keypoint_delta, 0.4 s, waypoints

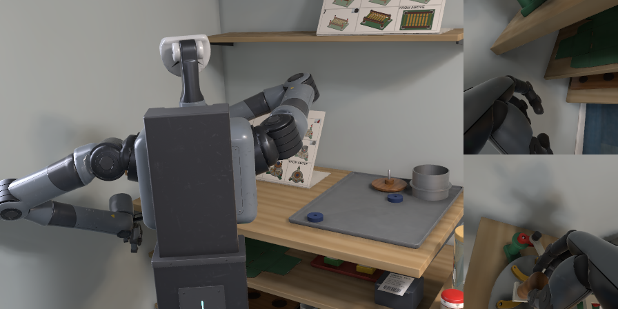R -190 576 1840, -1 100 -2, -40 2 92, 22, tips 16 27 123, 25 65 124, 6 65 124, -13 42 57. L -376 807 1675, 0 100 0, 10 0 -100, 16, tips 18 -24 107, 26 -69 109, 6 -44 75, -13 -40 67. Base. Camera 1530, -2 29 96, 100 7 0

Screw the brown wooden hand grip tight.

R504505502473501516530500488t503522493i499489497m500490496r500501499 L500500500500501496499501505t500500500i500501500m500500499r500500500 B500500500
